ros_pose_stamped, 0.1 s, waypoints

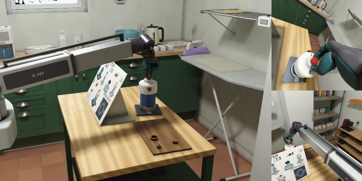R 852 154 213, -1 0 -100, 70 72 -1, 20, tips 14 29 122, 23 65 123, 7 63 123, -8 30 75, -17 31 66. Base. Camera 113 -1201 690, 41 84 -34, 90 -44 0
pose: {position: {x: 0.8516, y: 0.1544, z: 0.2134}, orientation: {x: -0.376, y: -0.927, z: 0.002, w: 0.004}}
gripper: {position: 0.0201}
thumb: {thumb_x: 0.0143, thumb_y: 0.0288, thumb_z: 0.1216}
index: {index_x: 0.0233, index_y: 0.0647, index_z: 0.1227}
middle: {middle_x: 0.0066, middle_y: 0.0631, middle_z: 0.1226}
ring: {ring_x: -0.0084, ring_y: 0.0305, ring_z: 0.0746}
little: {little_x: -0.0174, little_y: 0.0311, little_z: 0.0661}
base: {forward: 0.0000, left: 0.0000, turn_left: 0.000}

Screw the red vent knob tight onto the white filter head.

pose: {position: {x: 0.8501, y: 0.1557, z: 0.2134}, orientation: {x: -0.689, y: -0.725, z: -0.001, w: 0.001}}
gripper: {position: 0.0051}
thumb: {thumb_x: 0.0163, thumb_y: 0.0398, thumb_z: 0.1187}
index: {index_x: 0.0233, index_y: 0.0597, index_z: 0.1217}
middle: {middle_x: 0.0056, middle_y: 0.0571, middle_z: 0.1207}
ring: {ring_x: -0.0083, ring_y: 0.0291, ring_z: 0.0695}
little: {little_x: -0.0157, little_y: 0.0300, little_z: 0.0606}
base: {forward: 0.0002, left: 0.0006, turn_left: -0.001}
